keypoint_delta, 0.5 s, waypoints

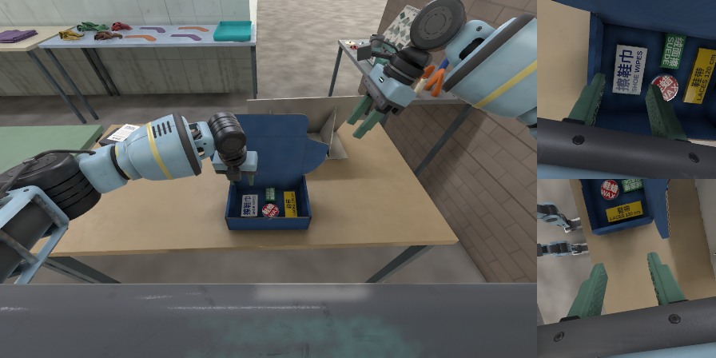R 209 285 418, -36 93 0, -1 0 100, 46. L -82 475 410, 5 98 20, 100 -3 -8, 46. Base. Head 0 49. Camera 1434, 0 75 66, 100 0 0

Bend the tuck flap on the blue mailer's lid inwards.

R412507574477490500477490500 L365429535548481466581491542 B501500500 E500500
